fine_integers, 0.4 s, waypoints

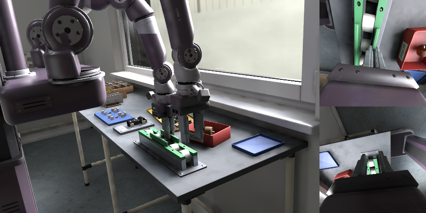R 325 -256 140, 0 0 -100, -100 0 0, 36. L 369 -43 70, 0 0 -100, 100 1 0, 7. Base. Camera -75 -867 434, 44 86 -27, 87 -47 -10
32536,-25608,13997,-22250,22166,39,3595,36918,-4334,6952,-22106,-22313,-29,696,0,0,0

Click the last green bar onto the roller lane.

32765,-25672,13949,-22228,22204,61,3595,36904,-4255,6766,-22093,-22300,18,23,12,-4,-1
